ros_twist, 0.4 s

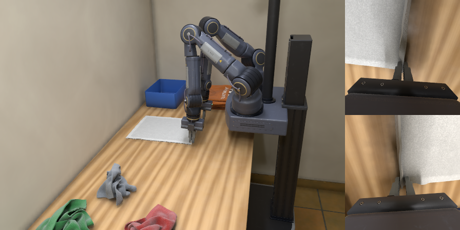R 334 -38 18, 8 0 -100, 100 3 8, 14. L 326 215 18, 7 0 -100, -100 -3 -7, 5. Base. Camera -47 1573 809, 30 -86 -41, -95 -30 -5

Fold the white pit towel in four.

right_twist: {linear: {x: -0.019, y: 0.000, z: 0.003}, angular: {x: -0.02, y: 0.04, z: 0.00}}
right_gripper: {position: 0.029}
left_twist: {linear: {x: -0.018, y: -0.001, z: 0.002}, angular: {x: 0.00, y: 0.04, z: 0.00}}
left_gripper: {position: 0.030}
cmd_vel: {linear: {x: 0.000, y: 0.000}, angular: {z: 0.000}}
